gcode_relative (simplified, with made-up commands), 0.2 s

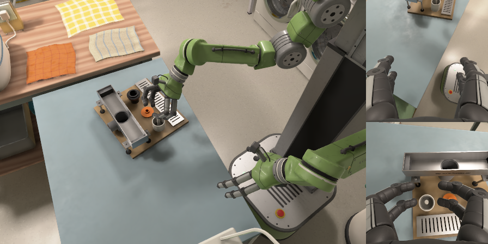R 512 -338 114, 68 -1 -73, -1 -100 1, 40, tips 18 -28 131, 18 27 131, -18 27 131, -18 -28 131. L 432 16 162, 19 -57 -80, -96 -27 -4, 126, tips 18 74 147, 18 -74 147, -18 -74 147, -18 74 147. Base. Camera 761 211 916, -32 -47 -82, -82 57 0

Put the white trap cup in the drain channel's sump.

T1 G91 G1 X0.8 Y2.1 Z-3.6 A0.3 B0.6 C0.0 S35.3
T1 M100 (thumb) 0.0 -0.4 2.3
T1 M100 (index) 0.0 -4.1 -0.8
T1 M100 (middle) 0.0 -4.1 -0.8
T1 M100 (ring) 0.0 4.0 -0.8
